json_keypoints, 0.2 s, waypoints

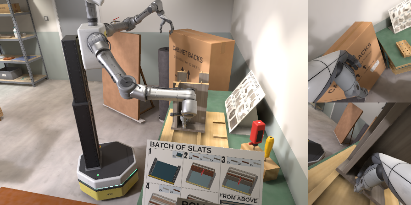R 530 -595 784, 4 12 -99, 30 95 12, 0, tips 18 40 122, 19 57 124, 7 49 68, -11 47 61. L 650 292 1187, -17 0 -98, -97 16 17, 67, tips 12 -9 134, 25 -93 135, 7 -93 136, -12 -93 132. Base. Camera 149 -1646 1509, 17 88 -45, 98 -20 -3
{"right": {"points": [525.3, -609.5, 903.5, 526.7, -604.6, 783.2, 532.6, -585.7, 785.7], "thumb": [18.0, 40.3, 122.0], "index": [19.4, 57.4, 123.6], "middle": [7.2, 49.0, 68.2], "ring": [-10.8, 46.6, 60.8]}, "left": {"points": [670.6, 292.3, 1305.3, 607.3, 299.6, 1194.6, 692.3, 285.2, 1179.6], "thumb": [11.8, -9.2, 133.8], "index": [25.0, -92.9, 135.4], "middle": [6.7, -92.8, 135.5], "ring": [-11.6, -93.3, 131.6]}, "base": [0.0, 0.0, 0.000]}

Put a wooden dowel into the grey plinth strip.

{"right": {"points": [522.3, -615.4, 907.0, 523.7, -610.5, 786.7, 529.6, -591.6, 789.2], "thumb": [19.0, 46.8, 119.6], "index": [20.4, 52.0, 121.0], "middle": [7.2, 48.2, 68.9], "ring": [-10.7, 46.2, 61.4]}, "left": {"points": [670.5, 292.3, 1305.2, 607.2, 299.6, 1194.5, 692.2, 285.2, 1179.6], "thumb": [12.1, -8.4, 134.2], "index": [25.7, -92.2, 135.4], "middle": [6.7, -92.7, 135.5], "ring": [-11.5, -93.4, 131.6]}, "base": [0.1, 0.1, 0.000]}
